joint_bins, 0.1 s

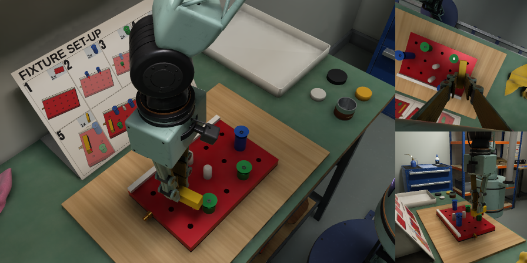R joints -50 31 117 -1 32 37, 455 502 142, 0 -1 -100, -24 97 -1, 21. Torso joints 155. Camera 129 766 823, 45 -45 -77, -72 -69 -1

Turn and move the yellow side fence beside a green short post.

128 130 129 130 124 141 0 128
